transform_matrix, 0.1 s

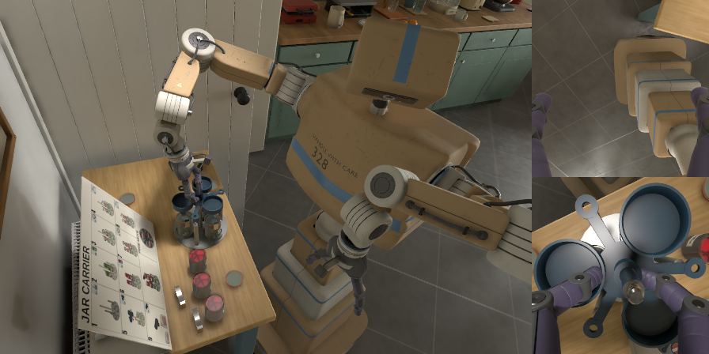R 358 -289 167, -22 22 -95, 70 72 1, 28, tips 0 -23 145, 0 21 146. L 295 195 273, 0 0 -100, -1 -100 0, 126, tips 0 75 146, 0 -74 147. Base. Camera 699 348 955, -50 -51 -70, -78 62 10
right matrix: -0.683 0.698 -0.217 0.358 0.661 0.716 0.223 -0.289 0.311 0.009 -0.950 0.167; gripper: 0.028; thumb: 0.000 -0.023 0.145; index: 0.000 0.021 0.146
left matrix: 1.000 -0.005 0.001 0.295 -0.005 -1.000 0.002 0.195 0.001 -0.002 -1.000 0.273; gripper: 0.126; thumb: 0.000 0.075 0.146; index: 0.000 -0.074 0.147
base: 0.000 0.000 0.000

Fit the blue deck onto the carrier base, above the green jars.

right matrix: -0.684 0.698 -0.212 0.358 0.661 0.716 0.224 -0.289 0.308 0.013 -0.951 0.146; gripper: 0.013; thumb: 0.000 -0.003 0.138; index: 0.000 -0.008 0.133
left matrix: 1.000 -0.005 0.001 0.295 -0.005 -1.000 0.002 0.196 0.001 -0.002 -1.000 0.273
